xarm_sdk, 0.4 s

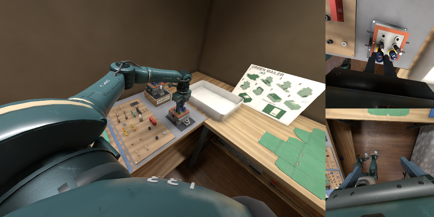R 367 -310 493, 0 0 -100, 0 -100 0, 110. L 570 283 118, 0 0 -100, 97 -26 0, 22. Base. Head 38 42. Camera 95 51 579, 58 46 -67, 62 -79 0
right.set_servo_cartesian([367.3, -310.1, 492.9, 180.0, 0.0, -0.1])
right.set_gripper_position(850)
left.set_servo_cartesian([570.3, 283.4, 118.3, 180.0, 0.1, 74.8])
left.set_gripper_position(170)
base.move(0.0, 0.0, 0.0)
head.move(38.0, 42.1)

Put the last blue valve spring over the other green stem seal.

right.set_servo_cartesian([367.3, -310.1, 493.0, 180.0, 0.0, -0.1])
left.set_servo_cartesian([570.2, 283.4, 94.6, 179.9, 0.1, 74.8])
left.set_gripper_position(140)
head.move(37.9, 42.0)
